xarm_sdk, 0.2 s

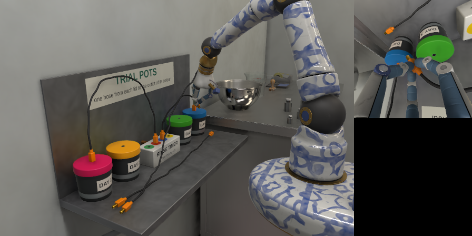R 549 -236 186, 35 -26 -90, 82 55 17, 6, tips 0 -6 143, 13 4 145, -12 4 145. Base. Camera 1 855 484, 49 -82 -29, -86 -51 -2
arm.set_servo_cartesian([548.6, -235.8, 185.5, 169.6, 23.9, 119.5])
arm.set_gripper_position(38)
arm.move_thumb(0.0, -6.5, 142.8)
arm.move_index(13.2, 4.3, 145.5)
arm.move_middle(-12.4, 4.3, 145.3)
base.move(0.0, 0.0, 0.0)

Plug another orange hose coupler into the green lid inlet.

arm.set_servo_cartesian([579.1, -219.0, 183.5, 157.2, 17.8, 109.0])
arm.set_gripper_position(0)
arm.move_thumb(0.0, 0.8, 138.0)
arm.move_index(-6.5, -3.5, 133.3)
arm.move_middle(7.0, -3.7, 133.3)
